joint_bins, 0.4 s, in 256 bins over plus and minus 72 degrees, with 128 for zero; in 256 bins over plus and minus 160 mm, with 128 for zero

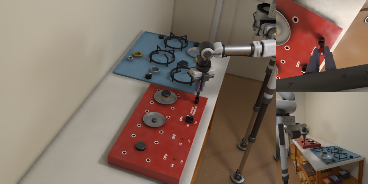R joints -111 103 94 92 77 86 70, 473 497 151, 0 0 -100, -77 -64 0, 13. Torso joints 634. Base. Camera 316 1848 1164, 26 -74 -62, -93 -36 4

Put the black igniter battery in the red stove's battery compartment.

128 127 129 128 129 127 128 21 128 128 128 128
